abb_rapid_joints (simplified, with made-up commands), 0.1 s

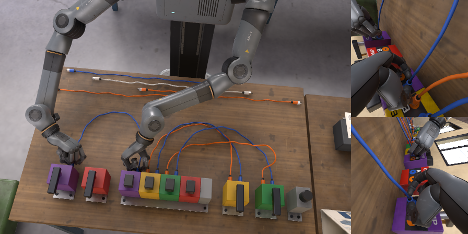R joints 31 59 -49 51 -22 48 30, 668 -391 42, 68 8 -73, 13 96 23, 2, tips 12 33 107, 25 58 110, 6 45 64, -14 43 56. L joints 55 3 -67 61 18 -46 -22, 667 -148 40, 68 27 -68, -14 96 25, 2, tips 11 -33 107, 25 -58 109, 6 -45 63, -14 -43 56. Torso joints 710. Base. Camera 992 -2 1234, -43 -2 -90, -10 99 2
T_ROB_R: MoveAbsJ [30.8,59.5,-49.4,50.9,-21.7,48.5,29.7], v10, fine, tool0;
T_ROB_R: g_MoveTo 1.8;
T_ROB_R: Set_thumb [12.1,33.0,107.2];
T_ROB_R: Set_index [24.9,58.0,110.0];
T_ROB_R: Set_middle [5.6,44.7,63.8];
T_ROB_R: Set_ring [-13.5,42.6,56.1];
T_ROB_L: MoveAbsJ [55.3,3.3,-66.8,60.8,17.8,-46.4,-22.3], v10, fine, tool0;
T_ROB_L: g_MoveTo 2.1;
T_ROB_L: Set_thumb [10.5,-32.6,107.3];
T_ROB_L: Set_index [24.9,-57.6,109.4];
T_ROB_L: Set_middle [5.6,-44.9,63.4];
T_ROB_L: Set_ring [-13.6,-42.8,56.0];
Set_torso [710.3];
Set_base [0.0,0.0,0.0];

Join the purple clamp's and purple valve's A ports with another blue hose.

T_ROB_R: MoveAbsJ [31.0,59.4,-49.5,50.9,-21.8,48.4,29.8], v10, fine, tool0;
T_ROB_R: g_MoveTo 7.6;
T_ROB_R: Set_thumb [14.1,28.0,106.2];
T_ROB_R: Set_index [25.9,64.0,109.0];
T_ROB_R: Set_middle [5.6,44.6,65.8];
T_ROB_R: Set_ring [-13.5,41.6,58.1];
T_ROB_L: MoveAbsJ [55.3,3.6,-66.8,61.2,18.0,-46.6,-22.5], v20, fine, tool0;
T_ROB_L: g_MoveTo 7.5;
T_ROB_L: Set_thumb [12.5,-27.6,106.3];
T_ROB_L: Set_index [25.9,-62.6,108.4];
T_ROB_L: Set_middle [5.6,-44.9,65.4];
T_ROB_L: Set_ring [-13.6,-41.8,58.0];
